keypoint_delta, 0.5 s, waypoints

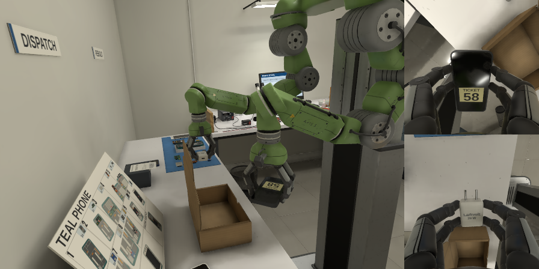R -30 383 955, 0 100 0, 98 0 19, 36, tips 18 -26 146, 18 26 146, -18 26 146, -18 -26 146. L 157 366 607, 0 100 0, -84 0 54, 68, tips 18 41 147, 18 -42 147, -18 -42 147, -18 42 147. Base. Camera 1320, -2 29 96, 100 8 0

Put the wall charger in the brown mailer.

R499500501516500502488500496t500516495i500477492m500477492r500523492 L500499501512501491488500507t500486498i500520497m500519497r500479497 B477578502
